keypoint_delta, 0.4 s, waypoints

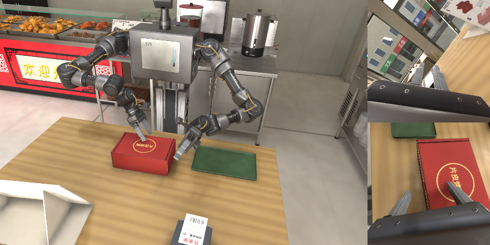R -154 742 1029, 48 82 -32, -17 -26 -95, 90. L 5 632 760, -42 4 -90, -38 90 22, 23. Base. Camera 836, 2 54 84, 100 -4 0

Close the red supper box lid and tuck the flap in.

R500508500500498497501502506 L573528405502522504474515509 B500500500
